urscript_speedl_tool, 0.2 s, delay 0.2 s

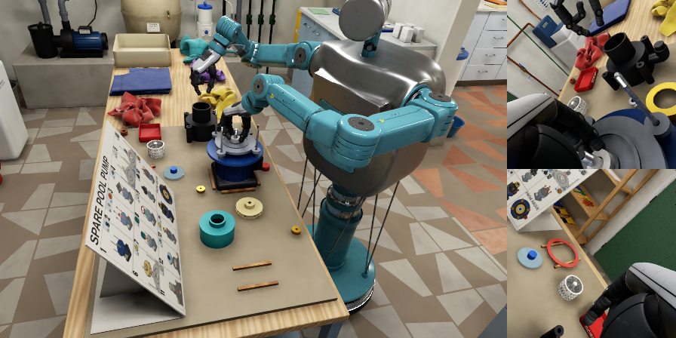R -137 521 1155, 0 100 0, -83 1 -55, 10, tips 15 29 124, 16 65 125, 6 43 74. L -14 562 929, 1 100 1, 85 0 -52, 22, tips 15 -27 124, 24 -64 125, 6 -64 124. Base. Camera 735, 4 59 81, 100 -7 0

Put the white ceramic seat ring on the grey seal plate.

speedl(in_tool([0.000, 0.000, 0.000, 0.00, 0.00, 0.00]), a=5) # right
rq_move(229) # right
set_thumb([0.000, 0.000, 0.000]) # right
set_index([0.000, 0.000, 0.000]) # right
set_middle([0.000, 0.000, 0.000]) # right
speedl(in_tool([0.000, 0.000, 0.000, 0.00, 0.00, 0.00]), a=5) # left
rq_move(189) # left
set_thumb([0.000, 0.015, 0.002]) # left
set_index([0.001, -0.018, 0.002]) # left
set_middle([0.000, -0.015, 0.001]) # left
set_base([0.000, 0.000, 0.00])
